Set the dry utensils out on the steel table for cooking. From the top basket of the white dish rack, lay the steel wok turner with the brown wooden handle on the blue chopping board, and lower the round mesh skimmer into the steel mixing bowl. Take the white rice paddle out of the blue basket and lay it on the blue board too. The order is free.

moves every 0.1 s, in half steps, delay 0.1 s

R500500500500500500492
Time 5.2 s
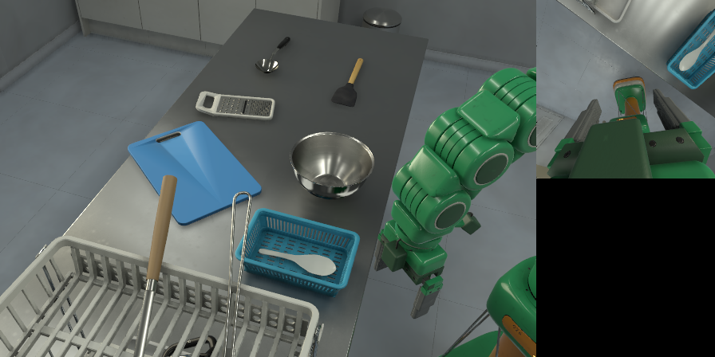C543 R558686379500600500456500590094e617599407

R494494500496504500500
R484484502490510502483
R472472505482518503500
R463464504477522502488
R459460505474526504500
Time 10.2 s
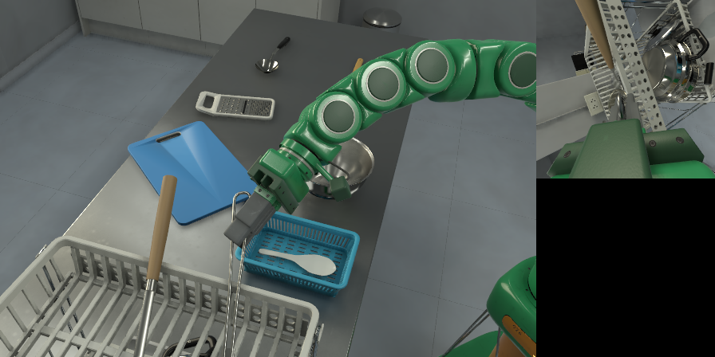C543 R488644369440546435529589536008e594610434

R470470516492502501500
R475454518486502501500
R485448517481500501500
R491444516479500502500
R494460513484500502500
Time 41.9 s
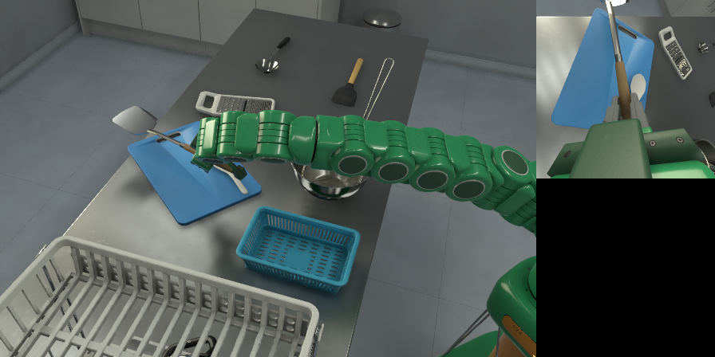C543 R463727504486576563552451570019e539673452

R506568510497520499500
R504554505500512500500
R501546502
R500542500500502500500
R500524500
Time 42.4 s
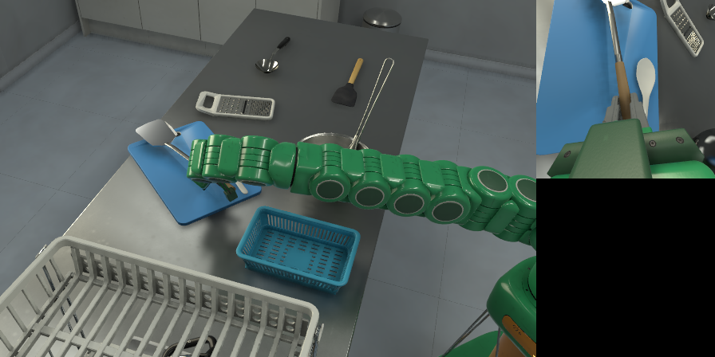C543 R465743507496577563561452563019e534686452

hold
hold
hold
hold
hold
R503504497
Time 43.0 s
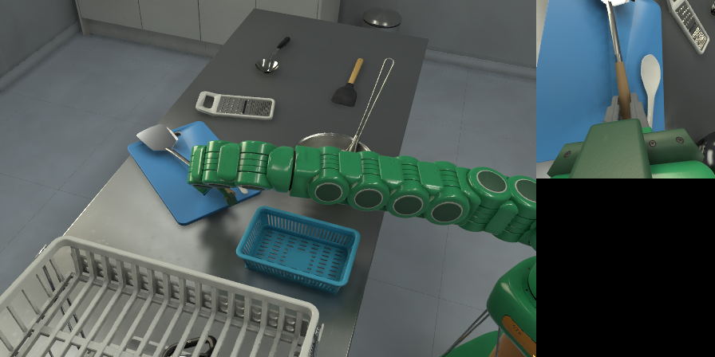C543 R465745507496578563561452563019e534686452

R505508496502500499512
R503506497
hold
hold
hold
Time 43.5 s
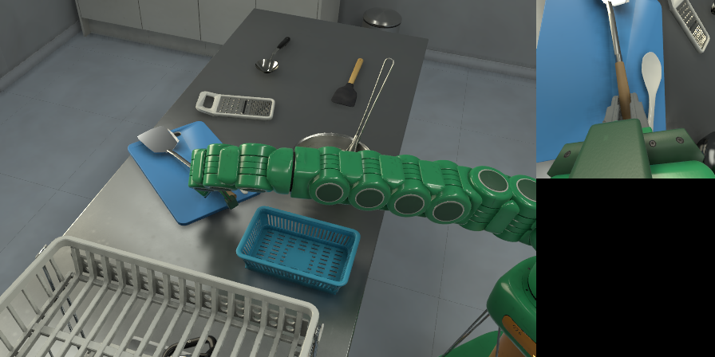C543 R465747506497577563561451562027e534686451

hold
R501498497
R502482484
R506460472500500500509
R519442465
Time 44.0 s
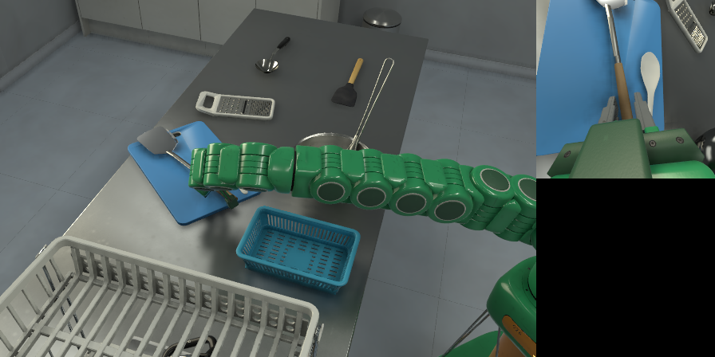C543 R466742503496577564561451562040e535682449

R531432464500500500513
R542424469
R551430476497500499507
R547434484
R541450489
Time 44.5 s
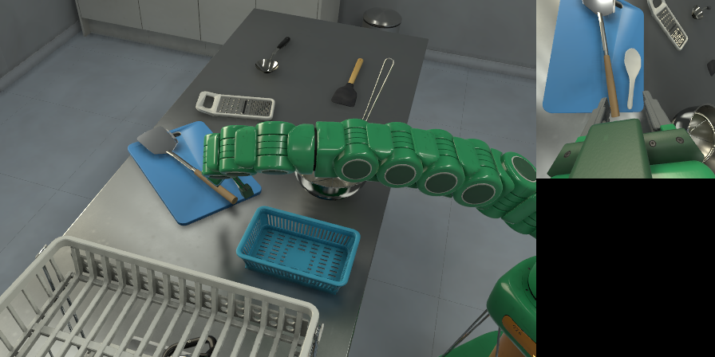C543 R477724496495577563561452563060e545658442

R528472494
R512488498500502500500
hold
R498498501
hold
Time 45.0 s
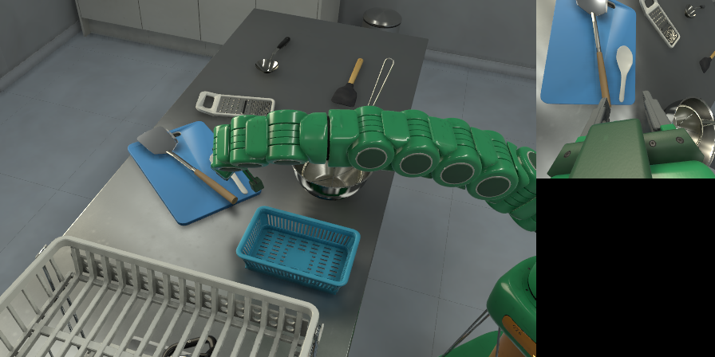C543 R480721495496577563561452562060e548653441

hold
hold
hold
hold
hold
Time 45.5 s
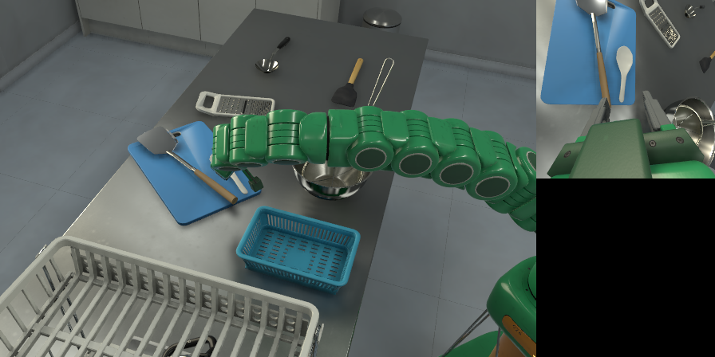C543 R480721495496577563561452562060e548653441

hold
hold
hold
hold
hold
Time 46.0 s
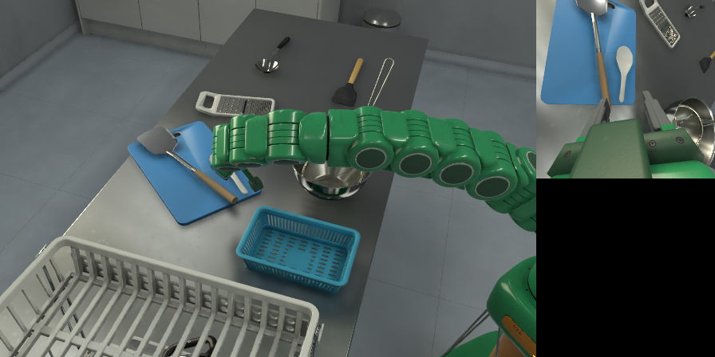C543 R480721495496577563561452562060e548653441

done
